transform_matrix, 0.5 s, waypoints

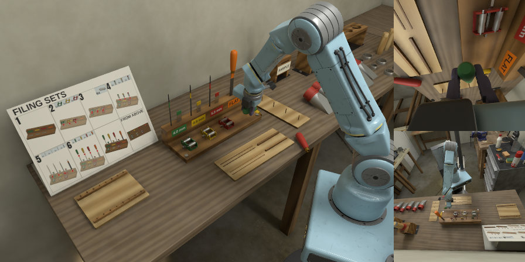R 468 -224 100, 6 -19 -98, 93 -34 12, 25. Camera 260 765 819, 31 -71 -63, -92 -39 -1
matrix: 0.358 0.932 0.059 0.468 0.920 -0.341 -0.192 -0.224 -0.159 0.123 -0.980 0.100; gripper: 0.025

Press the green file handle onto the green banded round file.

matrix: 0.549 0.747 0.374 0.574 0.752 -0.637 0.169 -0.145 0.364 0.189 -0.912 0.192; gripper: 0.000
